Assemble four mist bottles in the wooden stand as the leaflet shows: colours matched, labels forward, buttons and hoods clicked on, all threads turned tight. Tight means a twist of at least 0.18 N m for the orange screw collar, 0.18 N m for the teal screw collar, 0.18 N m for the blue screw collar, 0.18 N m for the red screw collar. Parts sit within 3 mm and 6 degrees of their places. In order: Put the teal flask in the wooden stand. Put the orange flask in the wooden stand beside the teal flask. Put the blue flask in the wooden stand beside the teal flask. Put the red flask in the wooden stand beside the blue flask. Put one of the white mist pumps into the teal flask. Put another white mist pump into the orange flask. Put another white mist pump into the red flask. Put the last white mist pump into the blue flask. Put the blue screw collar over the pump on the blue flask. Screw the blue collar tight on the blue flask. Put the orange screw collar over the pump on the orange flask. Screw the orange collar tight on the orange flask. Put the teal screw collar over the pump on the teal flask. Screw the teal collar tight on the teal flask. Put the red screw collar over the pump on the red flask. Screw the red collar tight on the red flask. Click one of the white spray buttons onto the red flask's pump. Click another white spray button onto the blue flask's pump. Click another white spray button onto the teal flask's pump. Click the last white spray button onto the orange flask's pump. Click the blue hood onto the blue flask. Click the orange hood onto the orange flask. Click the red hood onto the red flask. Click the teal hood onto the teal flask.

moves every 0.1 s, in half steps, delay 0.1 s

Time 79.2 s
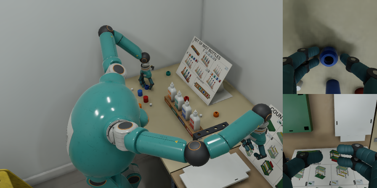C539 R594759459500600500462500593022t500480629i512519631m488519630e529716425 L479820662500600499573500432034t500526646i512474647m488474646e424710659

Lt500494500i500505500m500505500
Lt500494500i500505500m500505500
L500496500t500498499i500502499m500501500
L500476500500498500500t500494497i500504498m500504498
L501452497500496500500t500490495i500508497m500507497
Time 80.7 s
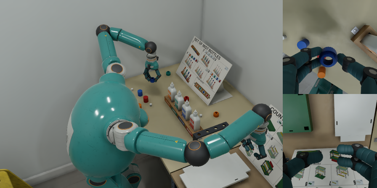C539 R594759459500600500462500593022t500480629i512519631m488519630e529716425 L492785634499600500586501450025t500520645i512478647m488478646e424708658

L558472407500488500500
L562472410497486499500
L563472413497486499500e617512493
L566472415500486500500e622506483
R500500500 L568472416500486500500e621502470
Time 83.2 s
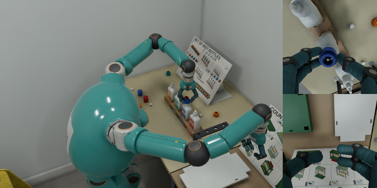C539 R594759459500600500462500593022t500480629i512519631m488519630e529716425 L539782576500600500598500482025t500520645i512478647m488478646e498719638

L499504503500426500500e496490501
L499502503500410500500
L499502503500408500500
L499502503500408500500
L499502503500406500500
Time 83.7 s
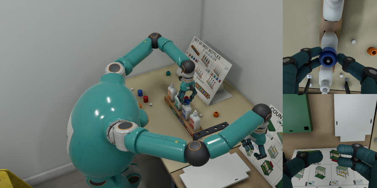C539 R594759459500600500462500593022t500480629i512519631m488519630e529716425 L538783576500600500582500557025t500520645i512478647m488478646e498717639

L499504503500406500500e497488499
L498506501501410502500
L500506500500426500500
L500508500500448500500
L498504501500472500500
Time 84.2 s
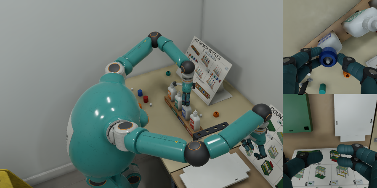C539 R594759459500600500462500593022t500480629i512519631m488519630e529716425 L538785576500600500528500596025t500520645i512478647m488478646e498716638

L498502501
hold
hold
L500502500500520500500i500510497m500509497
L502502499500544500500
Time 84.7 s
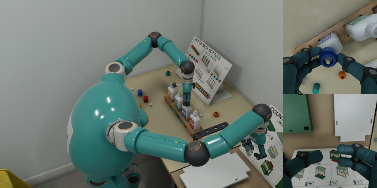C539 R594759459500600500462500593022t500480629i512519631m488519630e529716425 L538785576500600500525500597024t500520645i512478647m488478646e497716639

L502502499500576500500
L502502499500604500500
L504502499500618500500e504506499
L504502499500620500500
L501502497502620499500
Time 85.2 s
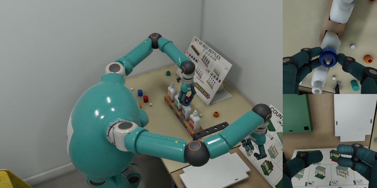C539 R594760459500600500462500593022t500480629i512519631m488519630e529716425 L539785576499600500587501549024t500520645i512479646m488479646e498718639

L501502497502620499500
L501502497500620500500e502504499
L499502498498620501500
L499502498500620500500
L499502498500620500500
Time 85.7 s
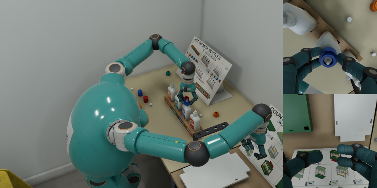C539 R594759459500600500462500593022t500480629i512519631m488519630e529716425 L538785575499600500582501443024t500520645i512479646m488479646e499720638

L499502498499620498500e500504500
L497502499499618498500
L497502499500618500500
L497502499500620500500
L498502501500620500500
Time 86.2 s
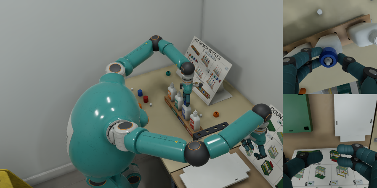C539 R594759459500600500462500593022t500480629i512519631m488519630e529716425 L538785575500600500486500401024t500520645i512479646m488479646e499722639

L496502501500620500500e497500503
L496502501500620500500
L499502503500620500500
L499502503500620500500
L499502503500612500500
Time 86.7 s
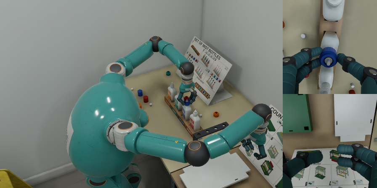C539 R594759459500600500462500593022t500480629i512519631m488519630e529716425 L537785576500600500402500480024t500520645i512479646m488479646e498724640

L499502503500570500500
hold
L500502500501504502500
hold
hold
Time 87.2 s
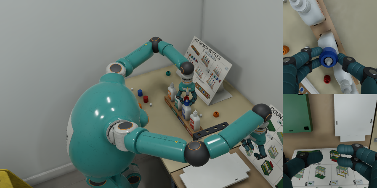C539 R594759459500600500462500593022t500480629i512519631m488519630e529716425 L537785576499600500401499511024t500520645i512479646m488479646e499725640

L500502500500498500500t500492498i500507498m500506499
L502502499500494500500t500497499i500502499m500502499
L502502499500480500500t500501500i500499500m500499500
L501502497500460500500t500502500i500498500m500498500e501492497
L501502497500426500500t500503500i500497500m500497500
L502500499500396500500
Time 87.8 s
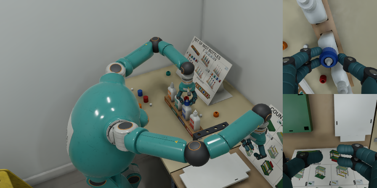C539 R594759459500600500462500593022t500480629i512519631m488519630e529716425 L537785575499600500401499489028t500522646i512477646m488477646e499724639

L502500499500384500500i500498500
L502498499500382500500t500502500i500499500m500501500e502488495
L502498499500380500500m500500501
L502498499500380500500
L502500499500380500500t500501500
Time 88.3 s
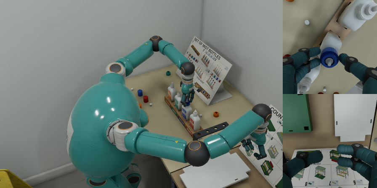C539 R594759459500600500462500593022t500480629i512519631m488519630e529716425 L538785575499600500463500407033t500525646i512475646m488476646e499722639

L502500499500380500500
L503500501500380500500e499488498
L503500501500380500500
L501498502500380500500
L501498502500380500500
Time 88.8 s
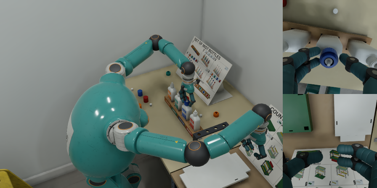C539 R594759459500600500462500593022t500480629i512519631m488519630e529716425 L538785575500600500559500419034t500526646i512475646m488475647e499721639

L501500502500382500500e497488499
L501500502500382500500
L499500503500380500500
L499502503501380502500
L499498503501380502500e499488498
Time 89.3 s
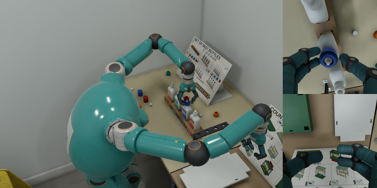C539 R594759459500600500462500593022t500480629i512519631m488519630e529716426 L538785576500600500596500528034t500526646i512475646m488475647e498719639

L498498501500380500500
L498500501500380500500
L498500501500388500500
L498500501500430500500
L500500500500474500500
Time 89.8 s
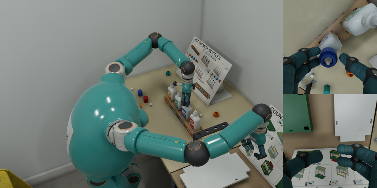C539 R594759459500600500462500593022t500480629i512519631m488519630e529716425 L538785576500600500524500597034t500526646i512475646m488475647e498717638

L500500500
hold
Lt500496500i500504500m500505500
L500500500500502500500t500495500m500506500
Lt500495500i500504500
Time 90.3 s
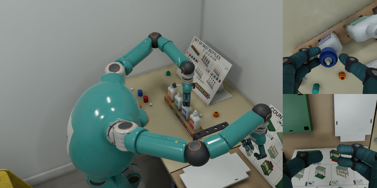C539 R594759459500600500462500593022t500480629i512519631m488519630e529716425 L538785576500600500519500598031t500525646i512476646m488477647e498717638

L500500500500502500500t500495500i500504500m500506500
L500500500500504500500t500500499i500505500m500501499
L500500500500508500500t500495498i500502499m500504498
L500500500500516500500t500489496i500506498m500509497
L500500500500536500500t500484494i500509496m500512496e498494501
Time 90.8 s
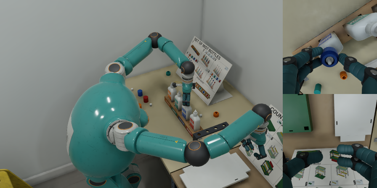C539 R594759459500600500462500593022t500480629i512519631m488519630e529716425 L538785576500600500524500597026t500523645i512479647m488480647e498717639

L500500500500560500500t500488496i500507498m500510497
L502500499500586500500
L502500499500606500500i500507498
L502500499500614500500
L501500497500614500500t500487496i500509497m500511497
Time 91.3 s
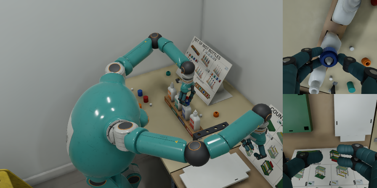C539 R594759459500600500462500593022t500480629i512519631m488519630e529716425 L538785576499600500588500547024t500521645i512479646m488480647e498718639

L501500497500614500500t500486495i500510497m500512496e502504499
L501500497500616500500t500484494i500511496m500513495
L501500497500616500500
L499500498500616500500
L499500498500616500500m500513496e499502503
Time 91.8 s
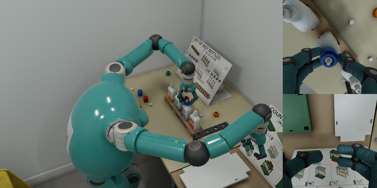C539 R594759459500600500462500593022t500480629i512519631m488519630e529716425 L538785576499600500583501445024t500521645i512480646m488480646e499721638

L499500498499616498500
L499500498500614500500
L498500501500614500500
L497500499500616500500e499504503
L497500499500616500500
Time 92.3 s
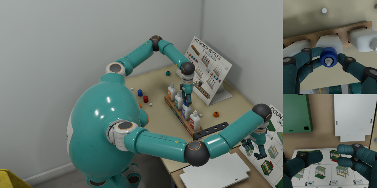C539 R594759459500600500462500593022t500480629i512519631m488519630e529716425 L538785575500600500502500400024t500521645i512480646m488480646e499722639

L498500501500616500500
L498500501500616500500
L498500501500616500500e500502500
L498502501500616500500
L498500501500616500500
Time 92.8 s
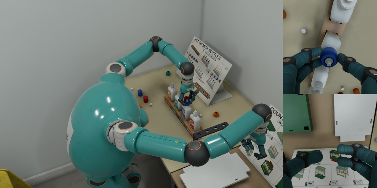C539 R594759459500600500462500593022t500480629i512519631m488519630e529716425 L538785575500600500408500461024t500521645i512480646m488480646e499724639

L498500501500608500500
L500500500500568500500
hold
hold
L498500501
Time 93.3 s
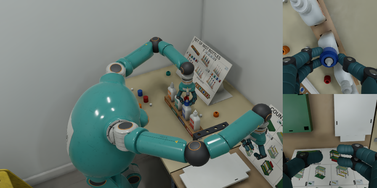C539 R594759459500600500462500593022t500480629i512519631m488519630e529716425 L537785576500600500401500511024t500521645i512480646m488480647e499725640

Lt500488496i500509497m500510497
Lt500496499i500503499m500503499
L500500500500496500500t500501500i500499500m500499500
L500500500500482500500t500502500i500498500m500498500
L500500500500462500500t500503500i500497500m500497500e501492497
L501500497500428500500
L501500497500396500500t500502500i500498500
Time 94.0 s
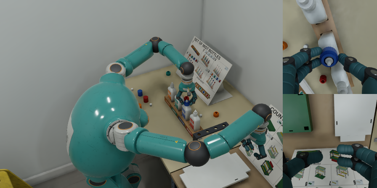C539 R594760459500600500462500593022t500480629i512519631m488519630e529716425 L537786576500600500400500496029t500523645i512477646m488478647e499725640

L502500499500384500500m500498500
L502500499500382500500t500501500e499490498
L502500499500380500500t500501500
L504498499500380500500t500501500
L502502499500380500500i500499500
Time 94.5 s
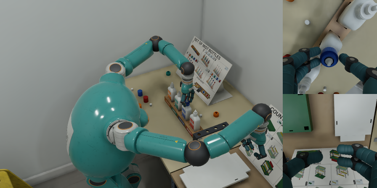C539 R594759459500600500462500593022t500480629i512519631m488519630e529716425 L538785575500600500463500407033t500526645i512476646m488475647e499723639

L503500501500380500500e498488501
L501500502500380500500
L501498502500380500500
L501498502500380500500
L501500502500380500500e499492498
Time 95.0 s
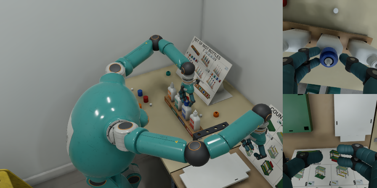C539 R594759459500600500462500593022t500480629i512519631m488519630e529716425 L538785575500600500558500419034t500526645i512475646m488475647e499721639

L501500502500380500500
L501498502500380500500
L499500503500380500500e497488499
L499500503500382500500
L499500503500382500500
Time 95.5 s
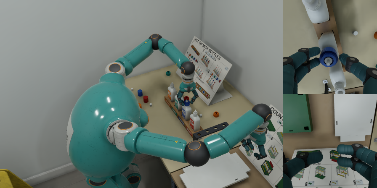C539 R594759459500600500462500593022t500480629i512519631m488519630e529716425 L538785576500600500596500528034t500526645i512475646m488475647e498718639

L498500501500380500500
L498498501500380500500e499490498
L498500501500388500500
L498500501500430500500
L500498500500476500500
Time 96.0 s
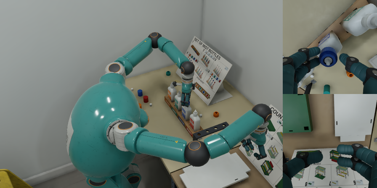C539 R594760459500600500462500593022t500480629i512519631m488519630e529716425 L538785576500600500530500595034t500526645i512475646m488475647e498717639

hold
hold
Lt500495500i500504500m500505500
hold
Lt500495500m500505500
L499500498500504500500t500498500i500504500m500501500
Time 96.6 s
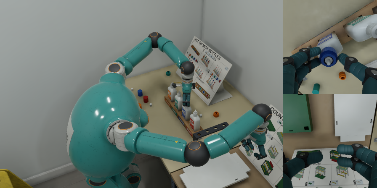C539 R594759459500600500462500593022t500480629i512519631m488519630e529716425 L538785576500600500520500598028t500523646i512477646m488478647e498716639

L499500498500508500500t500501500i500504501
L500502500500514500500t500498499i500500501m500502499
L503502501500534500500t500487495i500508497m500511496
L503500501500558500500t500475489i500516493m500519493
L502500499500582500500t500469485i500523490m500525490e500500500
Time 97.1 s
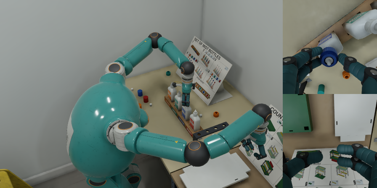C539 R594759459500600500462500593022t500480629i512519631m488519630e529716425 L538785576500600500539500592024t500521645i512480647m488479646e498718639

L502500499500600500500
L501498497500608500500m500525490
L499500498500610500500
L502500499500610500500
L501500497500610500500e502502499
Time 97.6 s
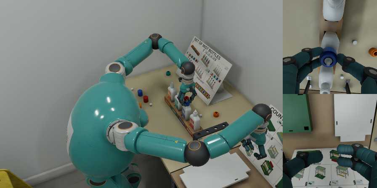C539 R594759459500600500462500593022t500480629i512519631m488519630e529716425 L538786576499600500598501522022t500519644i512480646m488480646e498720639

L499500498500610500500
L499500498499610498500
L499500498499610498500
L499500498500610500500
L499500498500610500500e502502499
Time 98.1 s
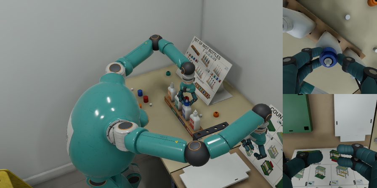C539 R594759459500600500462500593022t500480629i512519631m488519630e529716425 L538786575499600500570500428022t500519644i512480646m488480646e499722639

L499500498499610498500
L497500499499610498500
L497500499500610500500
L497500499500610500500e500502500
L497500499500610500500
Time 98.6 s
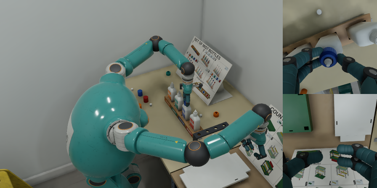C539 R594759459500600500462500593022t500480629i512519631m488519630e529716425 L538786575499600500475500403022t500519644i512480646m488480646e499723639

L498500501500610500500
L498500501498610501500
L498500501498610501500e497504503
L498500501500610500500
L498500501500610500500i500523490
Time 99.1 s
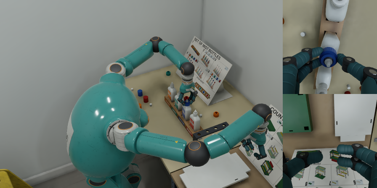C539 R594759459500600500462500593022t500480629i512519631m488519630e529716425 L537786575500600500404500471022t500519644i512480646m488480646e499724639

L498500501500602500500
L498500501500566500500
Lm500522491
L499500496499506503500
Li500527489m500520492
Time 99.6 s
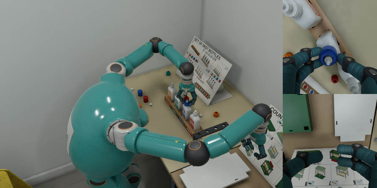C539 R594759459500600500462500593022t500480629i512519631m488519630e529716425 L538786576500600500404500529021t500519644i512478646m488483646e499726640

L497500497
Lt500479490i500521492m500515494
L497500499500502500500t500493497i500507498m500505498
Lt500501500i500499500m500499500
L497496497t500502500i500498500m500498500
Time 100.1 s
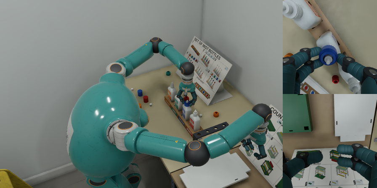C539 R594759459500600500462500593022t500480629i512519631m488519630e529716425 L538786576500600500405500530024t500520644i512476646m488481646e499726640

L497490499t500503500i500497500m500497500
L497474499t500504500i500497500m500497500
L497458499t500513501i500489500m500486500e499474496
L502446499500496500500t500515501i500488500m500483500e497466497
L510442503500490500500i500491500m500486500
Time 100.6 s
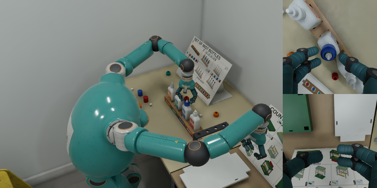C539 R594759459500600500462500593022t500480629i512519631m488519630e529716425 L537779576500600500405500530039t500528645i512469647m488473646e498723639

L531454507500480500500t500507500m500493500
L554474511501472502500
L576500513501468502500
L590520517500468500500
L595536519499470498500
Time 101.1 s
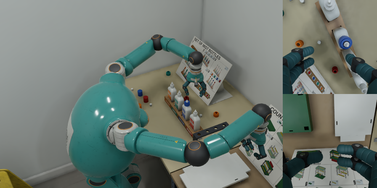C539 R594759459500600500462500593022t500480629i512519631m488519630e529716425 L553773579499600500400499505057t500538645i512463647m488463646e503720633

L593544518501470497500
L586554518502470499500
L583560515501472497500
L574572514501470497500
L561582513499470498500
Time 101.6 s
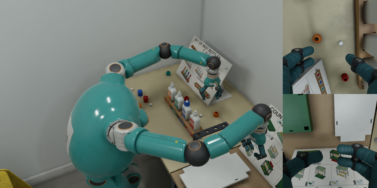C539 R594759459500600500462500593022t500480629i512519631m488519630e529716425 L576788583499600500403499477057t500538645i512463647m488463646e513729621

L544584509501472497500
L530580506501474497500
L518564502501480497500
L507546502499488498500
L503524501
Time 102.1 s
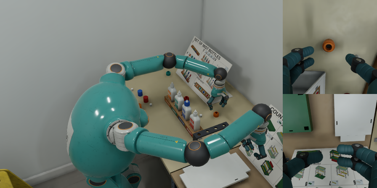C539 R594759459500600500462500593022t500480629i512519631m488519630e529716425 L583805584499600500409499458057t500538645i512463647m488463646e516738615

L500508500500498500500
hold
hold
L500518500t500496500i500504500m500504500
L500536500t500495500i500505500m500505500
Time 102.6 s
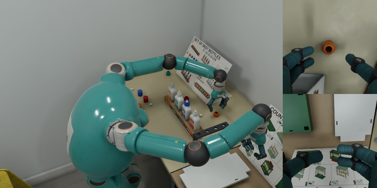C539 R594759459500600500462500593022t500480629i512519631m488519630e529716425 L583809584499600500410499457057t500537645i512464647m488463646e516740614

L498544501t500495500i500505500
L500540500t500495500i500505500m500505500
L500534500t500495500i500505500m500505500
L500526500t500495500i500505500m500505500
L500516500501500497500t500495500i500505500m500505500
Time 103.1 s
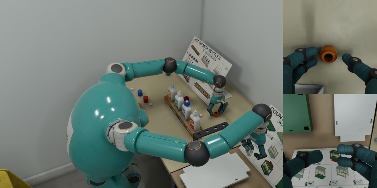C539 R594759459500600500462500593022t500480629i512519631m488519630e529716425 L583818584499600500410499457043t500530645i512470647m488470646e516745613

L500510500t500495500i500505500m500505500
L500504500500500500500t500495500i500505500m500505500
Lt500495500i500505500m500505500
Lt500495500i500505500m500505500
Lt500495500i500505500m500505500
